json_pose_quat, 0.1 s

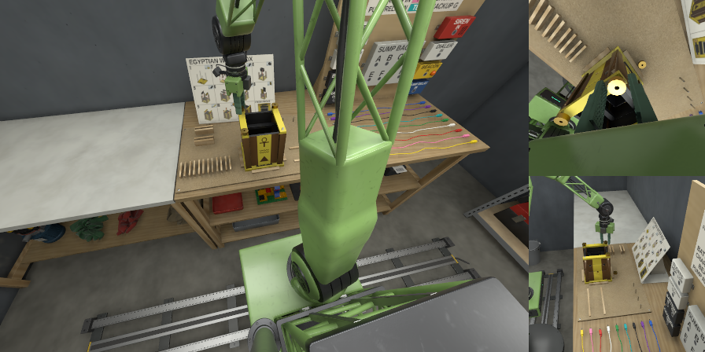R 632 113 194, 0 0 -100, 90 -44 0, 35. Camera 11 176 599, 57 -15 -81, -25 -97 0
{"arm": {"position": [0.632, 0.113, 0.194], "rotation": [0.001, -0.848, -0.529, -0.001], "gripper": 0.035}}

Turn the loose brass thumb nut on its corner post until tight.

{"arm": {"rotation": [0.001, -0.744, -0.669, 0.000]}}
